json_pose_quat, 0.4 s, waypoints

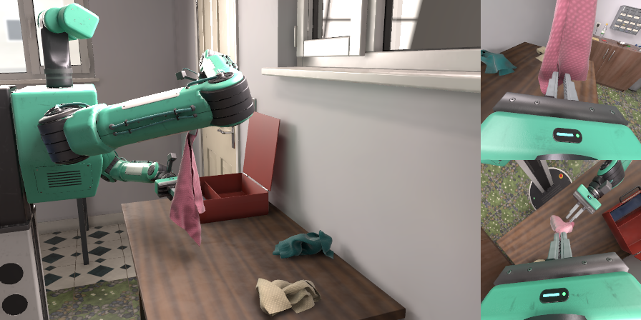R 420 -66 407, -31 14 -94, 42 91 -1, 2. L 392 -14 176, 21 -96 -18, -98 -21 0, 12. Base. Camera 130 -1332 618, 32 92 -23, 94 -33 -2
{"right": {"position": [0.420, -0.066, 0.407], "rotation": [0.169, -0.212, -0.962, -0.034], "gripper": 0.002}, "left": {"position": [0.392, -0.014, 0.176], "rotation": [0.402, 0.599, -0.481, 0.498], "gripper": 0.012}, "base": [0.000, 0.000, 0.000]}

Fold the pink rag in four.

{"right": {"gripper": 0.000}, "left": {"position": [0.391, -0.014, 0.176], "rotation": [0.401, 0.598, -0.482, 0.498], "gripper": 0.000}}
